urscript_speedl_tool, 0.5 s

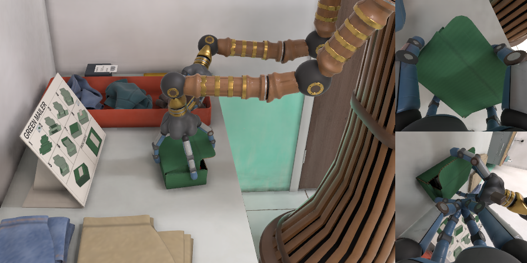R -29 804 1430, -30 53 -79, -63 -73 -25, 0, tips 0 -9 180, 11 0 180, 1 10 181, -10 1 181. L -24 907 1315, 12 98 17, 96 -16 25, 171, tips 0 94 180, 116 0 176, 0 -97 179, -120 0 175. Base. Camera 976, 1 53 85, 100 -2 0

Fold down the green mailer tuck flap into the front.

speedl(in_tool([-0.001, 0.000, 0.000, 0.00, 0.00, 0.00]), a=5) # right
rq_move(255) # right
set_thumb([0.000, 0.000, 0.000]) # right
set_index([0.000, 0.000, 0.000]) # right
set_middle([0.000, 0.000, 0.000]) # right
set_ring([0.000, 0.000, 0.000]) # right
speedl(in_tool([0.000, 0.000, 0.000, 0.00, 0.00, 0.00]), a=5) # left
rq_move(162) # left
set_thumb([0.000, -0.032, -0.012]) # left
set_index([-0.003, -0.001, 0.001]) # left
set_middle([-0.002, 0.021, -0.014]) # left
set_ring([0.002, 0.000, 0.001]) # left
set_base([0.000, 0.000, 0.000])
